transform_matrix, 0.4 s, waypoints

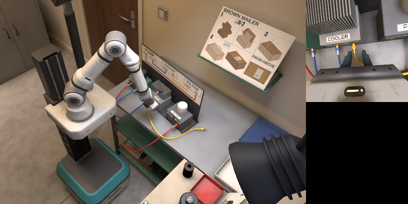R 305 376 87, -10 44 -89, 97 -14 -18, 31. Base. Camera 1033 -466 1374, -44 50 -75, 74 68 2
matrix: 0.205 0.974 -0.096 0.305 0.887 -0.144 0.439 0.376 0.414 -0.176 -0.893 0.087; gripper: 0.031
base: 0.000 0.000 0.000

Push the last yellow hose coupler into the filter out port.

matrix: 0.377 0.926 -0.041 0.456 0.851 -0.328 0.411 0.350 0.367 -0.189 -0.911 0.140
